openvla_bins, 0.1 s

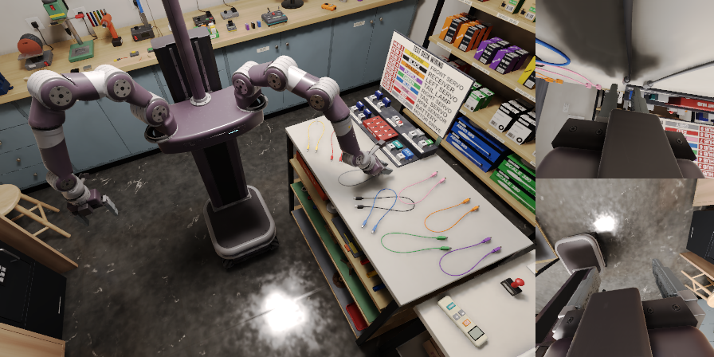R -618 141 1052, 8 62 78, -92 34 -18, 94. L 501 -43 1201, 81 17 57, -28 -73 62, 26. Base. Camera 978, -8 -63 -78

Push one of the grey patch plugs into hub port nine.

128 128 128 128 128 128 255 128 129 130 128 128 128 71 128 128 128
